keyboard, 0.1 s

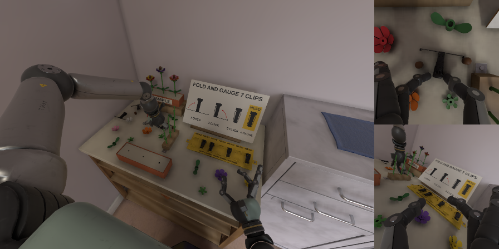R 170 525 256, -16 -3 99, 87 -48 13, 44, tips 0 -31 145, 23 103 129, 0 30 147, -23 99 132. L -156 618 610, 8 95 29, 90 6 -44, 23, tips 0 22 144, 23 -98 133, 0 -18 145, -23 -102 130. Base. Head 23 44. Camera 1417, 0 70 72, 100 0 0

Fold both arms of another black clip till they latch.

L> f1 x2 thumb 0 -4 0 middle 0 3 0
